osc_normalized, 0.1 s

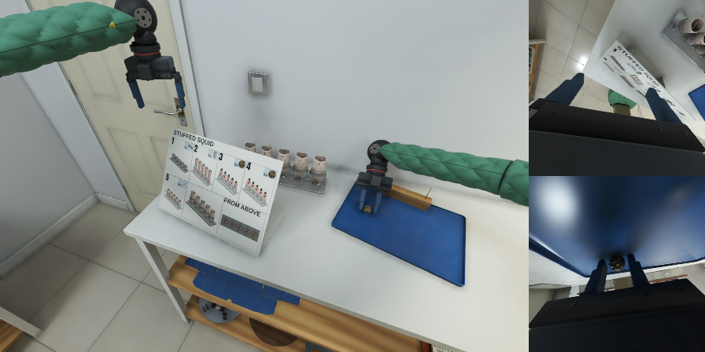R 723 -371 22, -65 24 -72, -35 -94 0, 37. L 806 298 375, 0 0 -100, 0 -100 0, 110. Base. Camera 151 -1 637, 77 0 -63, 0 -100 0

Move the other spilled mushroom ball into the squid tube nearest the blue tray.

[0.000, 0.000, -0.003, 0.001, 0.003, 0.001, 0.39, 0.000, 0.000, 0.000, 0.000, 0.000, 0.000, -1.00, 0.000, 0.000, 0.000]
